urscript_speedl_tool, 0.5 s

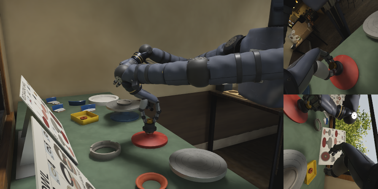R -114 223 1129, -67 74 5, -16 -7 -99, 53, tips 15 13 124, 24 81 125, 6 80 125, -10 40 66, -22 39 59. L 34 336 916, 0 100 1, -95 0 -32, 22, tips 16 -27 124, 24 -64 125, 6 -65 125, -10 -43 56, -22 -42 50. Base. Camera 434, 0 24 97, 100 0 0

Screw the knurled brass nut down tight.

speedl(in_tool([0.000, 0.000, 0.000, 0.00, 0.00, 0.00]), a=5) # right
rq_move(114) # right
set_thumb([0.000, 0.000, 0.000]) # right
set_index([0.000, 0.000, 0.000]) # right
set_middle([0.000, 0.000, 0.000]) # right
set_ring([0.000, 0.000, 0.000]) # right
set_little([0.000, 0.000, 0.000]) # right
speedl(in_tool([0.000, 0.001, 0.000, 0.00, 0.00, -1.06]), a=5) # left
rq_move(173) # left
set_thumb([0.005, 0.039, 0.008]) # left
set_index([0.004, -0.025, 0.004]) # left
set_middle([0.000, -0.022, 0.004]) # left
set_ring([0.000, 0.000, 0.000]) # left
set_little([0.000, 0.000, 0.000]) # left
set_base([0.000, 0.000, 0.000])
